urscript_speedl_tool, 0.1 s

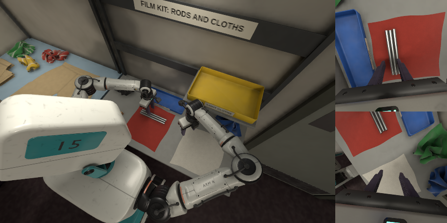R 113 829 341, 0 100 -1, 88 0 48, 60. L -125 905 526, 0 100 0, -45 0 -89, 43. Base. Camera 973, -1 87 49, 100 1 0

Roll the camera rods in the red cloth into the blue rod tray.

speedl(in_tool([0.179, -0.005, 0.040, 0.02, 0.02, -0.65]), a=5) # right
rq_move(151) # right
speedl(in_tool([-0.052, -0.043, -0.014, 0.00, 0.00, 0.00]), a=5) # left
rq_move(176) # left
set_base([0.000, 0.000, 0.00])
